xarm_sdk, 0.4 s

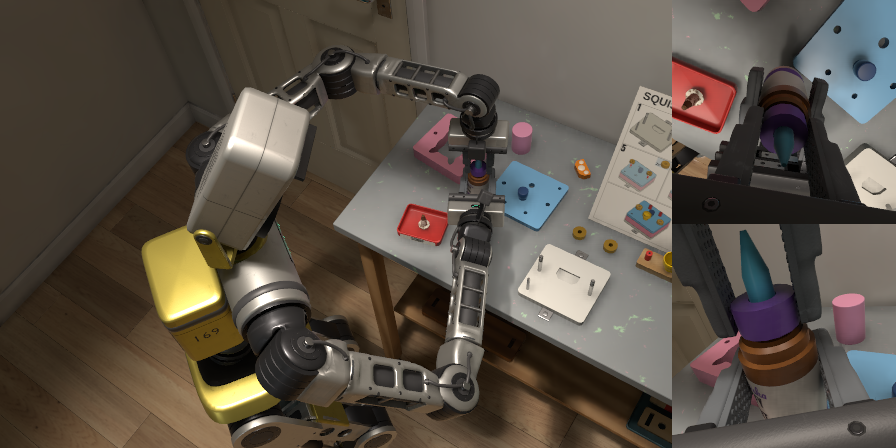R 541 116 106, 50 86 -10, 87 -50 0, 43. L 534 103 154, 0 0 -100, 84 -54 0, 32. Base. Camera 100 -748 1409, 8 56 -82, 92 -35 -15
right.set_servo_cartesian([541.3, 116.3, 106.5, 177.9, -84.3, 62.1])
right.set_gripper_position(333)
left.set_servo_cartesian([533.7, 103.0, 154.2, 179.9, 0.2, 57.6])
left.set_gripper_position(245)
base.move(0.0, 0.0, 0.0)

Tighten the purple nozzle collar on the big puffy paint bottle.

right.set_servo_cartesian([541.2, 116.2, 106.8, 177.8, -84.2, 62.1])
right.set_gripper_position(245)
left.set_servo_cartesian([533.1, 102.9, 154.0, 180.1, 0.0, 5.3])
left.set_gripper_position(163)
base.move(-0.1, 0.0, 0.0)
